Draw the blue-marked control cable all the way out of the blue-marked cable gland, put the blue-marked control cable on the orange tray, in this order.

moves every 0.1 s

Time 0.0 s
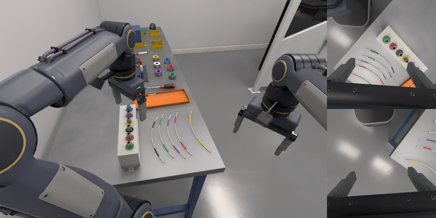C543 R567603326500600500425500566110e566543247 L472595351500600500425500566110e446539277

R500499498 L500499498500500500460
L499501501502500499460
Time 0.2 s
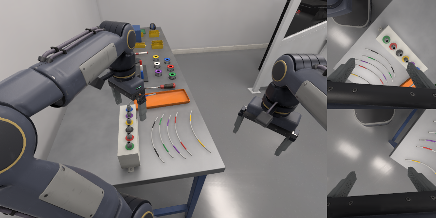C543 R567603326500600500425500566110e566543247 L472595351500600500425500566110e446539277

L497504505504500497460
L494509512508500493460
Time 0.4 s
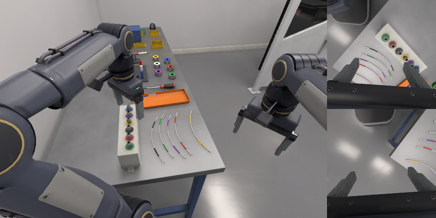C543 R567603326500600500425500566110e566543247 L471597353503600503425500566086e446539277

L490515520512499490460
L487520529517499486471
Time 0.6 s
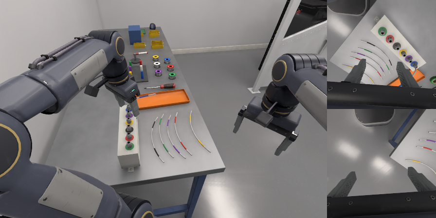C543 R567603326500600500425500566110e566543247 L469601358511599513425500566057e446539275

L486524534520500483500
L485525537522500481500
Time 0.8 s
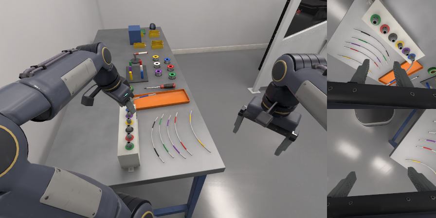C543 R567603326500600500425500566110e566543247 L466606366524593527425500566050e445540273

L484524537522499482500
L484522536521499483500
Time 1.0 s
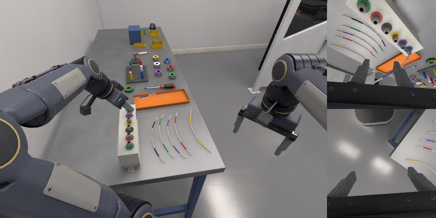C543 R567603326500600500425500566110e566543247 L463611374535585540424500565050e444540274

L485520531519499484500
L486518528518499486500e497501525
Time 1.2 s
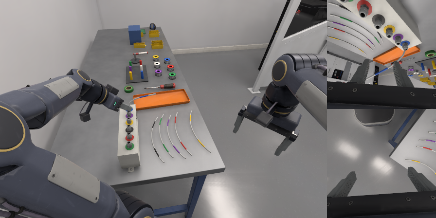C543 R567603326500600500425500566110e566543247 L460615381544574551424501565050e443541278

L488515523515499488500e505499529
L491512518512499491500e516497534
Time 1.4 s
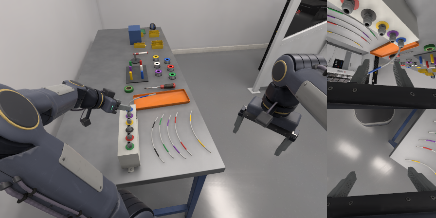C543 R567603326500600500425500566110e566543247 L458619385549566557424501565050e444540284

L493510515510499492500e536495548
L492508515510499492500e558497568
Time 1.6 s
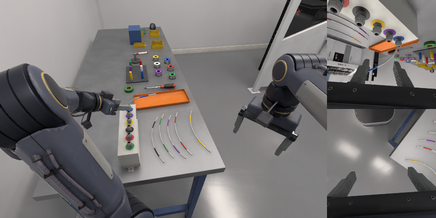C543 R567603326500600500425500566110e566543247 L457620388552560561424501565050e451539293

L491507518511499492500e560511580
L490507522514499491500e541526579
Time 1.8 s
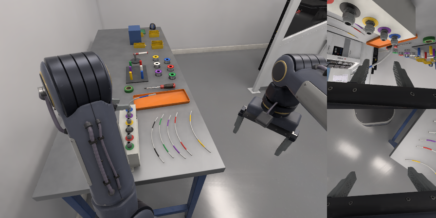C543 R567603326500600500425500566110e566543247 L454623393555551566423500564050e463540309

L488511521514499489500
L490509516511500491500
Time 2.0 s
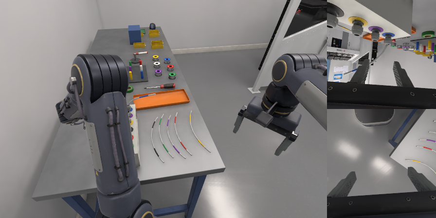C543 R567603326500600500425500566110e566543247 L451625397558540571423500563050e467547323

L494506510508500493500
hold
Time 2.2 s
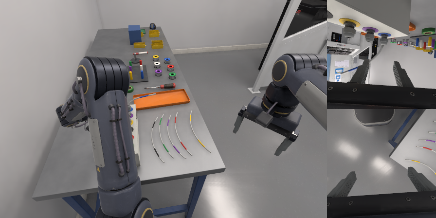C543 R567603325500600500425500566110e566543247 L450626399560535572423500564050e466551329

L499500500
hold
hold
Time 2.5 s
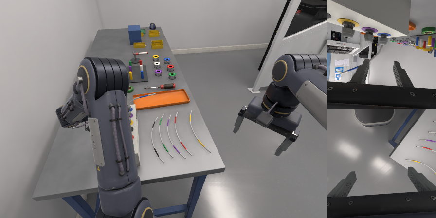C543 R567603325500600500425500566110e566543247 L450626399560534573423500564050e466552330

hold
hold
L501499497
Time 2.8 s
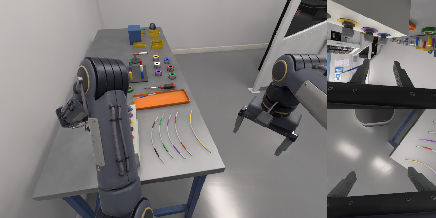C543 R567603325500600500425500566110e566543247 L450626399560534573423500564050e466552330

L501498497
hold
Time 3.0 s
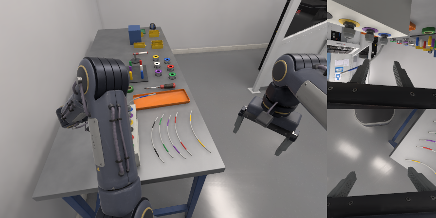C543 R567603326500600500425500566110e566543247 L450626399560534573423500563050e466552330

hold
hold
L503501502
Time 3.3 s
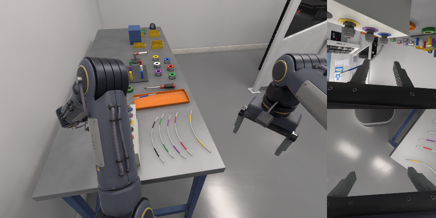C543 R567603326500600500425500566110e566543247 L450626399560534573423500563050e466552330

L506503506
L512505512
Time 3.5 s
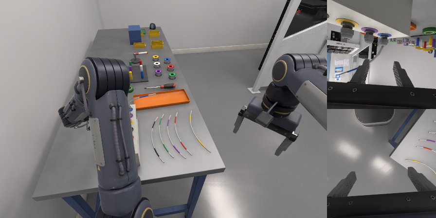C543 R567603326500600500425500566110e566543247 L451627400560534573423500563050e466552331

L516508517
L518510519
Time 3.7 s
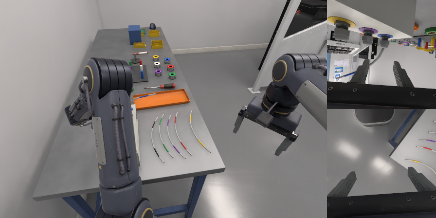C543 R567603326500600500425500566110e566543247 L456629405560534572423500564050e467554332

L517509519
L513506514
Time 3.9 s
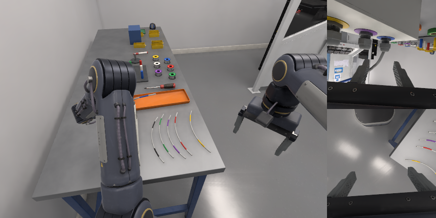C543 R567603325500600500425500566110e566543247 L459631409560534572423500564050e469555334

L509504509
hold
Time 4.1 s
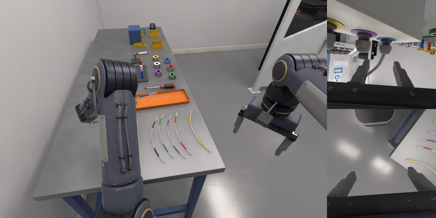C543 R567603325500600500425500566110e566543247 L461633411560534572423500564050e470556336

L501499500
hold
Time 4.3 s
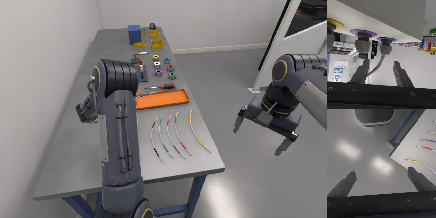C543 R567603325500600500425500566110e566543247 L461632411560534572423500564050e470556336

L500499499500500500460
L500499498500500500460
L500499498500500500460
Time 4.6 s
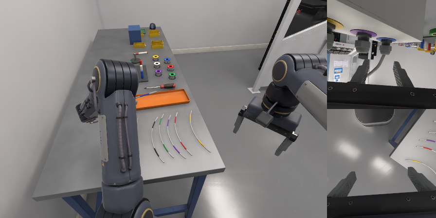C543 R567603325500600500425500566110e566543247 L461633411560534572423500564050e470556336

hold
L500498499500500500460
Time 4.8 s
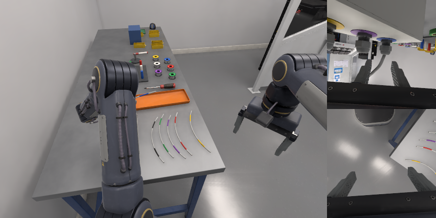C543 R567603325500600500425500566110e566543247 L461633411560534572423500564033e470556336

L500498499500500500466
hold
